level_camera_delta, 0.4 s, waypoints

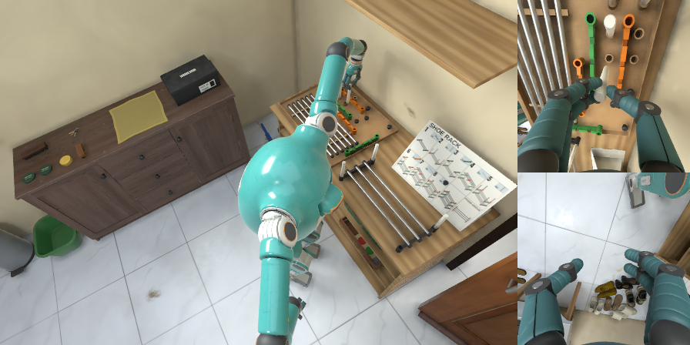R -51 1479 190, 0 100 2, 68 -2 74, 59, tips 0 -39 145, 12 37 146, -12 37 146. L 341 1221 1304, -7 100 -3, 89 8 45, 4, tips 0 11 145, 12 -10 146, -12 -11 146. Base. Camera 2115, -12 84 53, 99 14 0

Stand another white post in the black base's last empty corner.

R499500500500500500501t500500500i500500500m500500500 L543484361500500500496t500489495i500509496m500509497 B500500500
